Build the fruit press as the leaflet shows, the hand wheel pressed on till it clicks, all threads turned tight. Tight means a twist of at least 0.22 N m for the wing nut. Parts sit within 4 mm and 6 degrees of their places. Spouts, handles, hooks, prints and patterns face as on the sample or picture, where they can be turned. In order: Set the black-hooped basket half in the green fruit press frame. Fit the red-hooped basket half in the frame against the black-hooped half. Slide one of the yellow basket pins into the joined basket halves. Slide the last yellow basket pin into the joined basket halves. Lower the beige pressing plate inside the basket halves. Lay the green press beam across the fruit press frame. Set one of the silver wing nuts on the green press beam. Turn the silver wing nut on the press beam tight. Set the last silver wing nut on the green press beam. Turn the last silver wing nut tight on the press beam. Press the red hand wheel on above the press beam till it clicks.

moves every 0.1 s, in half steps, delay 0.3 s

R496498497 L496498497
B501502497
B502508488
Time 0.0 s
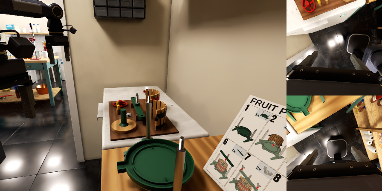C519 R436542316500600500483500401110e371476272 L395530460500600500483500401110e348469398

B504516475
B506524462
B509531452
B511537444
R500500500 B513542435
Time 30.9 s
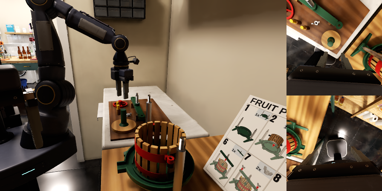C519 R447542296500600500425500434110e369476303 L476564429501600499560499420043e407469419

L468520603502538499500
L469522600503536501500
L471526599503534501500
L474530596502532499500e567502509
L480530577502524499500
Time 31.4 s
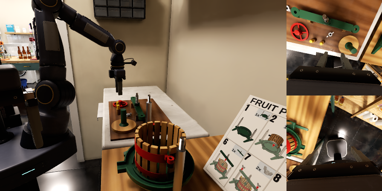C519 R447542296500600500425500434110e369476303 L468569457500600499531499405043e412470422

L484528559502516499500e539510525
L485530550502512499500e494518552
L485536541502508499500e475524562
L487542529e480524554
L494536514
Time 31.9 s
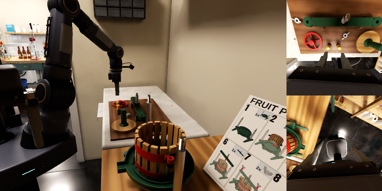C519 R447542296500600500425500434110e369476303 L463578476501600499511499401043e422472429

L497526504
L497518499
L497510499
hold
L497500499
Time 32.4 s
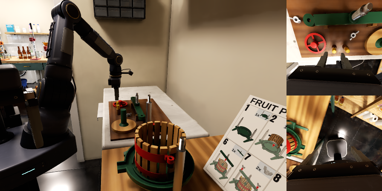C519 R447542296500600500425500434110e369476303 L462587480501600500509500400043e419477439

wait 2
L499516498501500502500
L502532499
L502532499
L497522499500500500460
L497514499500500500460
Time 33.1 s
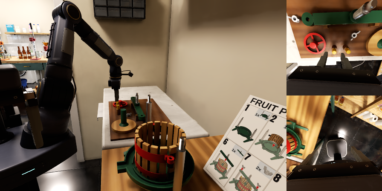C519 R447542296500600500425500434110e369476303 L462590480500600500509500400043e420479442

L498506501500500500460
L498502501
L497500499500500500466
hold
hold
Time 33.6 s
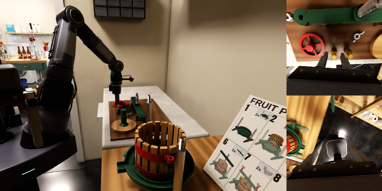C519 R447542296500600500425500434110e369476303 L462595480500600500509500400027e420481445

hold
L497486499
L497468499
L499442498
L501424493502502499500
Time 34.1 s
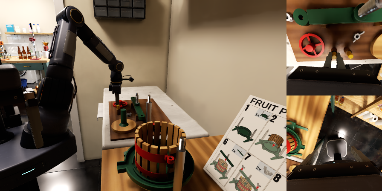C519 R447542296500600500425500434110e369476303 L462595480500600500509500400015e420481445

L509426478502506499500e519464426
L515434463499510498500
L520442454497514499500e501478444
L523446446497520499500e463488471
L525446438500524500500e441494489
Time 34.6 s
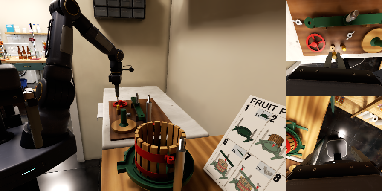C519 R447542296500600500425500434110e369476303 L464577476500600501505501400015e423472428

L528442430500528500500
L533442423500532500500
L537442417499536498500
L536446415497536499500
L539446412498536501500
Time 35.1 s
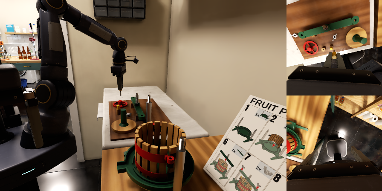C519 R447542296500600500425500434110e369476303 L471564461500600501485501401015e412470424

L538448414498534501500
L539448412497534499500
L539448412499536498500
L539450412500536500500
L539450412500536500500
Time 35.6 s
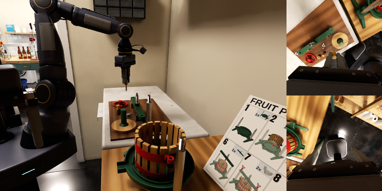C519 R447542296500600500425500434110e369476303 L483548435500600500451500413015e407472427

L539452412498536501500
L537454413498534501500
L539458412499534498500
L540464409499534498500
L541478406500534500500
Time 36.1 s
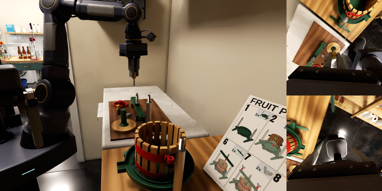C519 R447542296500600500425500434110e369476303 L493536413500600500427500432015e415471428

L543496405500534500500
L539524412499534498500
L532552424497534499500
L522576445497528499500
L514590466499520498500
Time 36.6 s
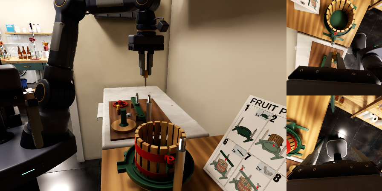C519 R447542296500600500425500434110e369476303 L505531388500600501409500459015e432471421

L505586484499512498500
L500568496
L497544499
L496526502500500500500
L496516502
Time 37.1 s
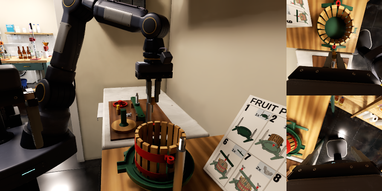C519 R447542296500600500425500434110e369476303 L510553376500600500402500478015e444472413

L498510501
L497504499
hold
hold
hold
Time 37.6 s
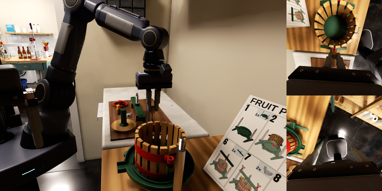C519 R447542296500600500425500434110e369476303 L510558376500600500402500479015e445472412

L496500502
L496504502
L496508502
L496508502
L496508502
L498508501
L497508499
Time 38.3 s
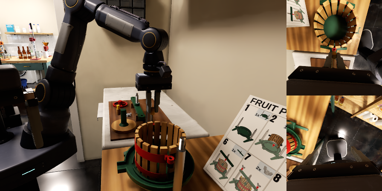C519 R447542296500600500425500434110e369476303 L510560377500600500402500478015e446472411

L497508499
L496508502
L496508502
L497508499
L497508499
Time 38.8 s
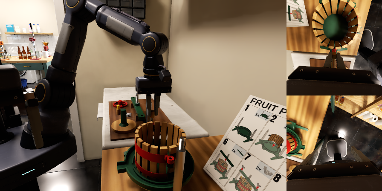C519 R447542296500600500425500434110e369476303 L510562377500600500402500478015e446472411

L497510499
L496508502
L496508502
L497508499
L497508499
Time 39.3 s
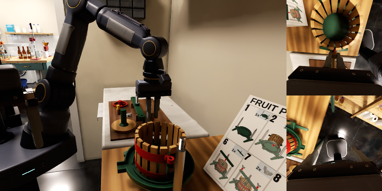C519 R447542296500600500425500434110e369476303 L510566377500600500402500478014e447473410

L497508499
L497508499
L497508499500500500518
hold
L496500502
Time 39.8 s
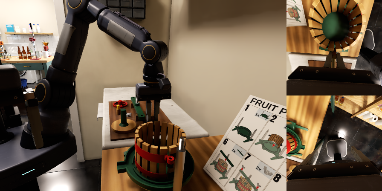C519 R447542296500600500425500434110e369476303 L510568377500600500402500478014e448473410

hold
hold
L497498499
hold
hold
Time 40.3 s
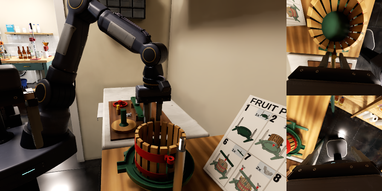C519 R447542296500600500425500434110e369476303 L510569377500600500402500478032e449473409

L497496499
L498484501
L496468502
L495442503
L494420505502498499500
L488406517
L482402531500498500500
L469414555500496500500
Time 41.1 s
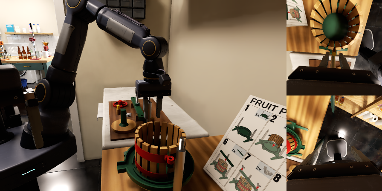C519 R447542296500600500425500434110e369476303 L510560377500600500402500478032e444472412

L461438575500496500500
L453466590500496500500
L450494594500496500500
L448512597501496502500
L450524594501496502510
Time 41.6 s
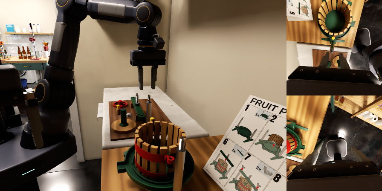C519 R447542296500600500425500434110e369476303 L504540389500600500403500476032e433471420

L450536594
L453540590500496500500
L452542588
L451544591502496499500
L453544590502496499500
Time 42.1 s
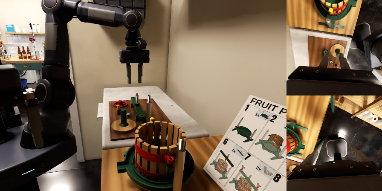C519 R447542296500600500425500434110e369476303 L491544414500600500404500472032e415472428

L454546587502496499500
L454550587500496500500
L455550585500496500500
L457554584
L456558582502496499500
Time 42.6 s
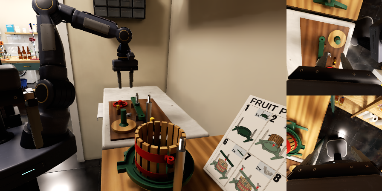C519 R447542296500600500425500434110e369476303 L478558441500600500405500468042e405473430

L461566575
L466570566
L477564545
L487552524
L495536507
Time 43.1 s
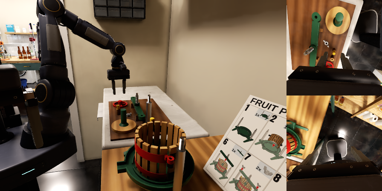C519 R447542296500600500425500434110e369476303 L467575463500600499406500466042e409474434

L496524502
L497514499
L499508498
hold
hold
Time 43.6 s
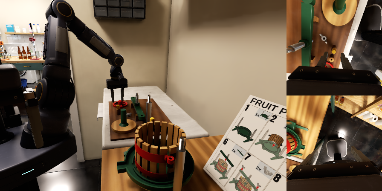C519 R447542296500600500425500434110e369476303 L465587468500600500406500466042e413477438

hold
L498512501
L498526501501498502500
L498528501
L500524500500500500500
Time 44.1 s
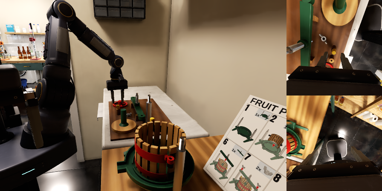C519 R447542296500600500425500434110e369476303 L465588467500600500406500466042e414477439

L497518499
L497512499500500500460
L497506499500500500460
L498504501500500500460
hold
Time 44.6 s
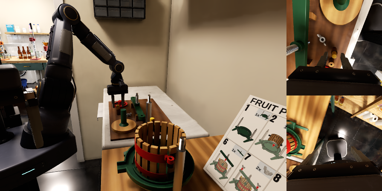C519 R447542296500600500425500434110e369476303 L465595468500600500406500465042e417480443

hold
L497498499502500499472
hold
hold
hold
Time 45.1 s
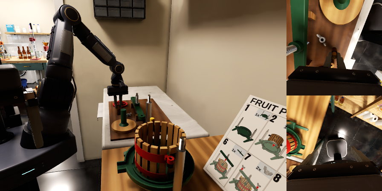C519 R447542296500600500425500434110e369476303 L465595468499600500406500465015e417480444

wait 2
L497484499
L497468499
L497444499
L500422496
L505408482
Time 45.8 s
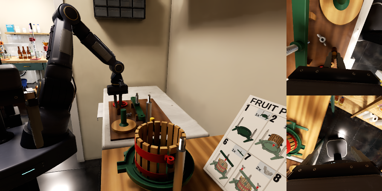C519 R447542296500600500425500434110e369476303 L465592468500600501406500465015e416478441

L512404465497502499500
L520410446
L526422431500502500500
L530434421500502500500
L532444415498504501500
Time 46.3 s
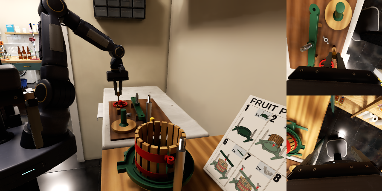C519 R447542296500600500425500434110e369476303 L468569461500600500406500466015e407473429

L536454411
L538460405497502499500
L537466404499502498500
L537468404500504500500
L536474406
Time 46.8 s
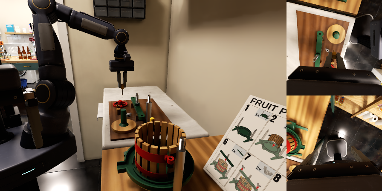C519 R447542296500600500425500434110e369476303 L477556440499600501405500468015e403473427

L539476403497502499500
L537476404497502499500
L538474401499504498500
L538474401
L537476404500502500500
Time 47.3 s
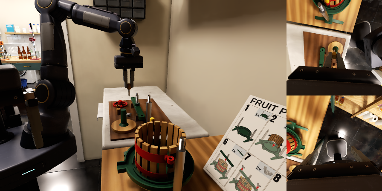C519 R447542296500600500425500434110e369476303 L488548411500600500404500471015e414471427

L536478406498502501500
L537476404497504499500
L538476405
L537478404500502500500
L537482404500504500500
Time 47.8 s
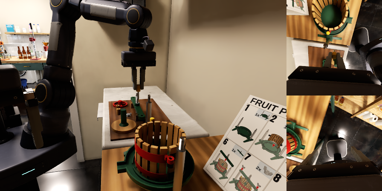C519 R447542296500600500425500434110e369476303 L498542387499600501404500473015e428470422

L538484401
L537490404499502498500
L537498404499502498500
L536512406499504498500
L535528409
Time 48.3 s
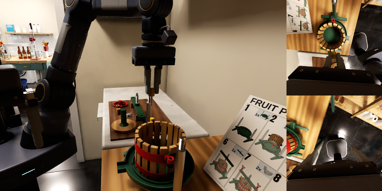C519 R447542296500600500425500434110e369476303 L509537360499600501403500476015e447472410

L531552422
L521568443
L509568469
L502554490500502500500
L498536501
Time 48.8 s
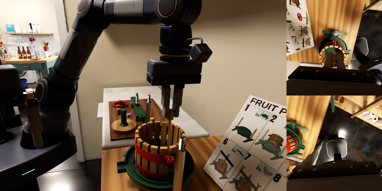C519 R447542296500600500425500434110e369476303 L519546336500600501403500478015e463479393

L498522501
L498512501
L496506502
L496502502
hold
